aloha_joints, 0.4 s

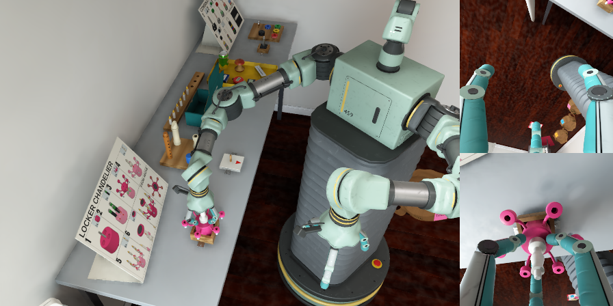R joints 78 24 -92 59 -124 94 12, 620 -196 96, 0 0 -100, -100 6 0, 40, tips 0 -28 147, 24 14 146, -25 14 147. L joints 116 37 -103 78 -112 120 -91, 556 259 401, 0 0 -100, 0 -100 0, 142, tips 0 82 147, 71 -41 147, -71 -41 147. Torso joints 423. Base. Camera 1022 478 1236, -43 -54 -72, -77 64 -2
[2.018, 0.650, -1.790, 1.369, -1.952, 2.095, -1.583, 1.00, 0.000, 0.082, 0.147, 0.071, -0.041, 0.147, -0.071, -0.041, 0.147, 1.360, 0.411, -1.606, 1.038, -2.171, 1.635, 0.215, 0.28, 0.000, -0.028, 0.147, 0.024, 0.014, 0.146, -0.025, 0.014, 0.147, 0.423, 0.000, 0.000, 0.000]

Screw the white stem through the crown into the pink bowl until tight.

[2.018, 0.650, -1.790, 1.370, -1.952, 2.094, -1.583, 1.00, 0.000, 0.082, 0.147, 0.071, -0.041, 0.147, -0.071, -0.041, 0.147, 1.409, 0.407, -1.722, 1.040, -2.055, 1.558, -0.702, 0.28, 0.000, -0.029, 0.147, 0.024, 0.014, 0.147, -0.024, 0.014, 0.147, 0.423, 0.000, 0.000, 0.000]
